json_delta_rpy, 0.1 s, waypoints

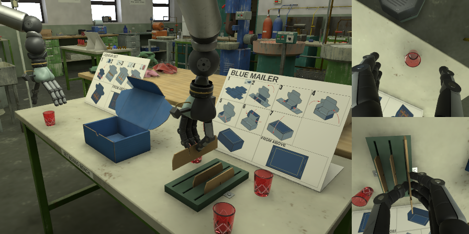R 504 -355 889, 1 9 -100, -1 100 9, 0, tips 0 -10 144, 23 6 146, 0 6 146, -23 6 146. L 374 390 889, 1 -10 -100, -41 91 -9, 126, tips 0 75 145, 23 -74 146, 0 -74 147, -23 -74 146. Base. Camera -22 -822 1220, 65 68 -33, 72 -69 -1

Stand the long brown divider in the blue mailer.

{"right": {"position": {"x": -8.3, "y": 11.9, "z": 16.2}, "rotation": {"roll": 0.0, "pitch": 0.2, "yaw": 3.7}, "thumb": {"thumb_x": 0.0, "thumb_y": 10.3, "thumb_z": -4.8}, "index": {"index_x": 0.0, "index_y": -5.0, "index_z": -1.9}, "middle": {"middle_x": 0.0, "middle_y": -6.2, "middle_z": -2.2}, "ring": {"ring_x": 0.0, "ring_y": -5.0, "ring_z": -1.9}}, "left": {"position": {"x": 0.5, "y": 0.3, "z": 0.4}, "rotation": {"roll": 0.2, "pitch": 0.0, "yaw": -0.3}, "thumb": {"thumb_x": 0.0, "thumb_y": -0.1, "thumb_z": 0.0}, "index": {"index_x": 0.0, "index_y": 0.5, "index_z": 0.5}, "middle": {"middle_x": 0.0, "middle_y": 0.0, "middle_z": 0.4}, "ring": {"ring_x": 0.0, "ring_y": -0.3, "ring_z": 0.6}}, "base": {"forward": 0.3, "left": 0.0, "turn_left": 0.0}}
